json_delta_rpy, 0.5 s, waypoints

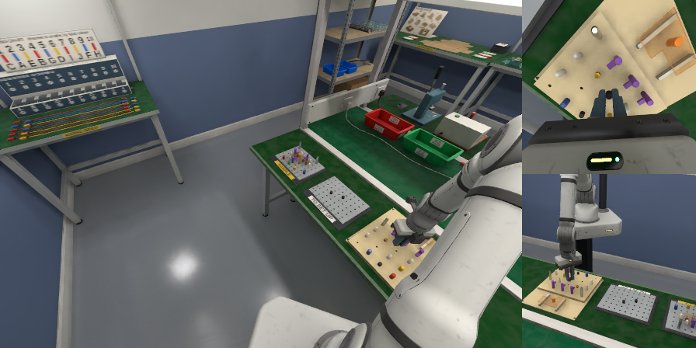R 504 -195 812, 0 0 -100, 25 -97 0, 12. Base. Camera 0 175 1551, 66 22 -72, 31 -95 0

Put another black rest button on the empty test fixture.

{"arm": {"position": {"x": 140.2, "y": 145.4, "z": 8.5}, "rotation": {"roll": -0.4, "pitch": 0.1, "yaw": 3.7}, "grip": 0.00}, "base": {"forward": -0.1, "left": 0.0, "turn_left": 0.0}}
